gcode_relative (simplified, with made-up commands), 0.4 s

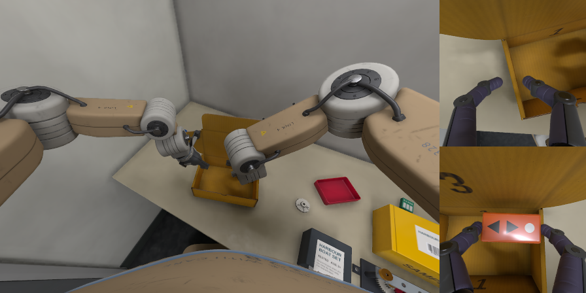R 422 -97 122, 54 -12 -83, -21 -98 0, 84, tips 0 -52 146, 0 48 147. L 426 90 122, 30 -12 -95, -38 -92 0, 29, tips 0 23 146, 0 -23 146. Base. Head 0 52. Camera 93 1 658, 62 0 -79, 0 -100 0

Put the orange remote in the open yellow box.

T1 G91 G1 X14.1 Y11.5 Z-74.8 A-0.1 B0.0 C0.5 S68.8
T2 G91 G1 X0.2 Y0.1 Z-0.1 A0.0 B0.0 C0.0 S29.7
